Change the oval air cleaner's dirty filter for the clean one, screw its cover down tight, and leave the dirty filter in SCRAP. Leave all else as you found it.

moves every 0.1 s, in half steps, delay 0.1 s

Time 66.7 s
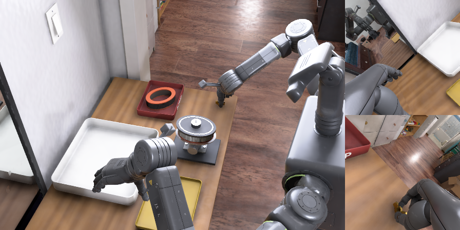C543 R549789571500600500500500600002t515534624i516558626m506543569r490540562l479539556e617708570 L471714404500600500591500459096t515512623i521394624m504394625r487393622l472396602e517705331

R495454487
R488438468500502500500m500500497r500501497l500501498
R478428445
R468424427500504500500m500500497l500501498
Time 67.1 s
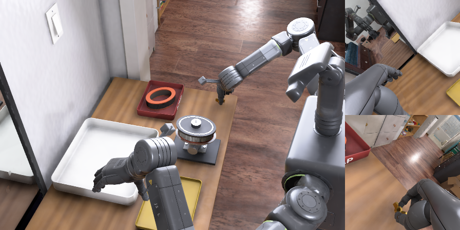C543 R548782568500600500501500600002t515534624i517558626m506544566r490540559l479539553e617706570 L471714405500600500591500459096t515512623i521394624m504394625r487393622l472396602e517705331

R462424417
R461428412t502515495m500501498r499501499l500501499
R460430408500502500500
R460432406e414450465
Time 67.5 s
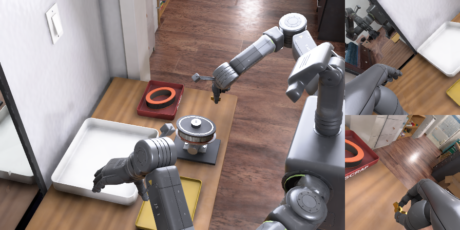C543 R541768553500600500502500600002t515534624i517558626m506544563r490541557l478541552e606700568 L470714404500600500591500459096t515512623i521394624m504394625r487393622l472396602e517705331

R458432404500502500500r500502499e413422449
R458436406498502500500e417412436
R458438406498504500500e423410427
R458444404e427426422
